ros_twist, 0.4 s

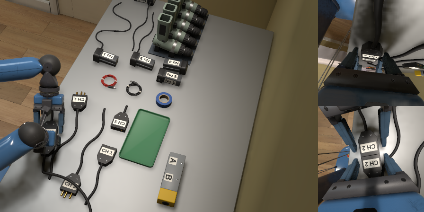R 319 -110 27, 25 38 -89, 83 -56 -1, 72. L 348 -67 23, -36 -53 -77, 83 -55 0, 72. Camera 146 -894 1273, 38 46 -80, 83 -55 8

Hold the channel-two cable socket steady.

right_twist: {linear: {x: 0.001, y: 0.000, z: -0.005}, angular: {x: 0.00, y: 0.00, z: 0.00}}
right_gripper: {position: 0.032}
left_twist: {linear: {x: 0.000, y: -0.002, z: -0.005}, angular: {x: 0.00, y: 0.00, z: 0.00}}
left_gripper: {position: 0.032}
